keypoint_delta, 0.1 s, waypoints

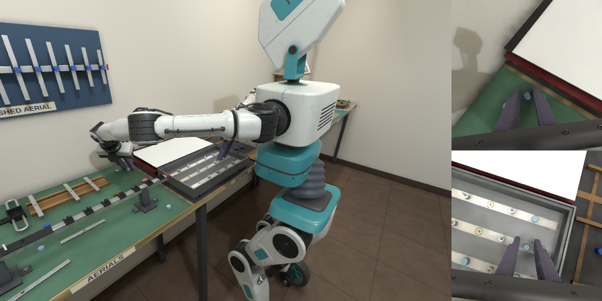R -5 467 930, -33 93 18, 49 0 87, 30. L -431 489 837, -1 85 53, 100 0 1, 26. Base. Camera 1306, 1 42 91, 100 -3 0

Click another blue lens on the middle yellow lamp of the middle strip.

R500500501500501498500501498 L500501500475500499527500500 B500500500
